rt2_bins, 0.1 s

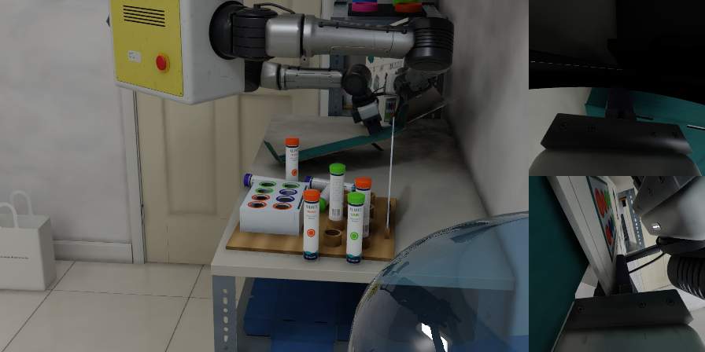R 615 -213 1059, 61 73 -30, -73 67 12, 5. L 577 -182 926, 30 -22 -93, -71 -71 -5, 0. Base. Camera -1097 -1389 1528, 67 66 -34, 70 -71 0

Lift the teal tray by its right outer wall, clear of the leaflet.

0 128 128 128 128 128 128 255 128 128 128 128 129 127 255 128 128 128
